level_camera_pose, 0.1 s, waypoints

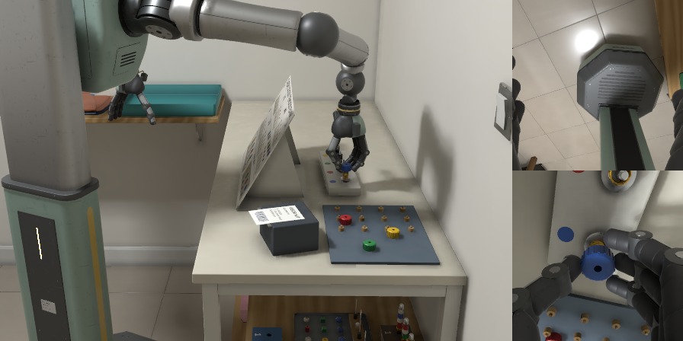R 244 640 1648, 0 100 0, 95 0 32, 25, tips 0 -22 145, 23 14 145, 0 21 147, -23 14 145. L -408 609 2005, 0 100 0, 90 0 -44, 126, tips 0 76 145, 23 -74 147, 0 -74 147, -23 -74 147. Base. Camera 721, 0 37 93, 100 1 0
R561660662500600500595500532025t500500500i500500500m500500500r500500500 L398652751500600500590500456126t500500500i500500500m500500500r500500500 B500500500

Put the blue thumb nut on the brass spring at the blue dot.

R561660662500600500599500486011t500505498m500493498 B501500500
